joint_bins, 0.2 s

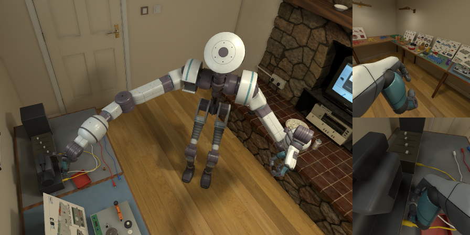R joints 95 51 -73 39 -121 76 -36, 838 -790 815, 53 -5 -85, -71 -57 -41, 0, tips 22 44 132, 27 69 136, 9 55 79. L joints 42 44 25 125 67 -97 46, 602 408 1117, 16 -56 -82, -96 -27 0, 14, tips 24 -34 133, 26 -83 135, 8 -54 93. Torso joints 440. Base. Camera 1553 66 2218, -72 -16 -68, -29 96 7

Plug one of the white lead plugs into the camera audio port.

128 127 128 125 128 127 126 1 125 121 132 126 135 134 128 128 128 128 128 128 128 128 128 128 30 128 128 128 128 128 128 128 128 128 128 128 128 128
